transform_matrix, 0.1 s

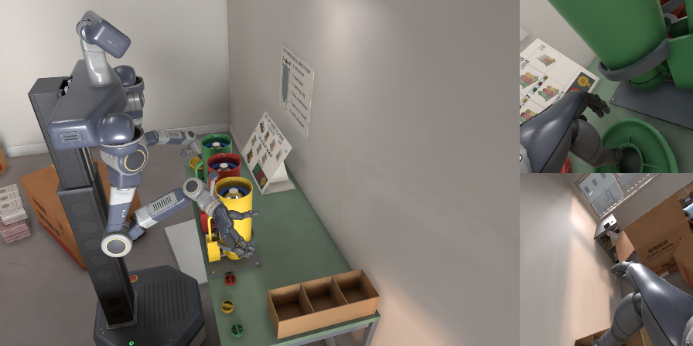R 422 -411 1030, 90 -31 -31, -34 -94 -5, 96, tips 16 -26 115, 21 120 115, 4 120 116, -12 120 113, -28 116 94. L 404 405 680, 12 -9 -99, -80 58 -15, 63, tips 15 -8 125, 24 -85 126, 7 -86 125, -10 -40 66, -21 -39 60. Base. Camera 218 -1157 1779, 23 79 -57, 96 -26 2
right matrix: 0.274 -0.341 0.899 0.422 -0.154 -0.939 -0.308 -0.411 0.949 -0.054 -0.310 1.030; gripper: 0.096; thumb: 0.016 -0.026 0.115; index: 0.021 0.120 0.115; middle: 0.004 0.120 0.116; ring: -0.012 0.120 0.113; little: -0.028 0.116 0.094
left matrix: -0.592 -0.797 0.122 0.404 -0.806 0.585 -0.093 0.405 0.003 -0.153 -0.988 0.680; gripper: 0.063; thumb: 0.015 -0.008 0.125; index: 0.024 -0.085 0.126; middle: 0.007 -0.086 0.125; ring: -0.010 -0.040 0.066; little: -0.021 -0.039 0.060
base: 0.000 0.000 0.000

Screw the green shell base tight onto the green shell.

right matrix: 0.274 -0.340 0.899 0.422 -0.154 -0.939 -0.308 -0.411 0.949 -0.054 -0.310 1.030; thumb: 0.015 -0.027 0.115; little: -0.028 0.117 0.093
left matrix: -0.592 -0.797 0.122 0.405 -0.806 0.585 -0.093 0.406 0.003 -0.153 -0.988 0.668; thumb: 0.015 -0.007 0.124
